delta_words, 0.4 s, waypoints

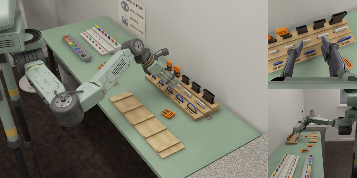R 167 805 1147, 69 70 15, 21 1 -98, 52. Base. Camera 901, 0 60 80, 100 0 0

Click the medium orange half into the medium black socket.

R down 11 near 67 tipnear 1 cw 15 tipleft 20 B500500500
